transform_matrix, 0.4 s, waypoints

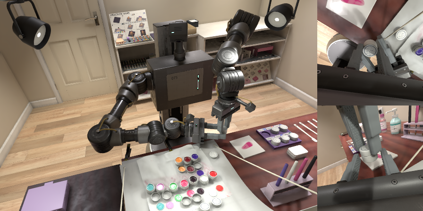R 515 11 62, 45 89 0, 89 -45 -2, 44. L 516 13 89, 0 0 -100, 35 -94 -1, 30. Base. Camera 1029 -355 623, -81 17 -57, 26 96 -8
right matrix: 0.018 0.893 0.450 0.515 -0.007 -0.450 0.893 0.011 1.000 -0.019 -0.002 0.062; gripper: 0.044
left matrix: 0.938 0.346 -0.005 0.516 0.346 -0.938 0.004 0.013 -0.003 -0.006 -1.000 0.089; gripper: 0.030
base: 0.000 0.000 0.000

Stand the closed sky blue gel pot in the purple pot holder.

right matrix: 0.018 0.893 0.450 0.489 -0.007 -0.450 0.893 -0.042 1.000 -0.019 -0.002 0.079
left matrix: 0.897 0.442 -0.005 0.517 0.442 -0.897 0.004 0.015 -0.003 -0.006 -1.000 0.090; gripper: 0.001
